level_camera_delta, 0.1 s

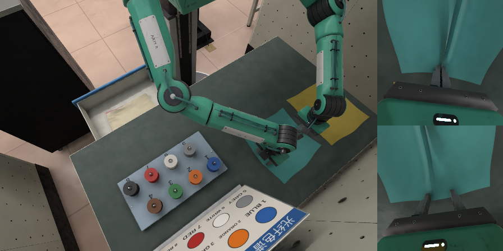R 295 793 222, 1 100 0, 56 -1 -83, 51. L 472 796 342, 1 100 0, -56 0 83, 2. Base. Camera 1610, -2 91 42, 100 2 0

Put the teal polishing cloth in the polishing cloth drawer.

R500505500500500500500 L501502500500500500501 B500500500
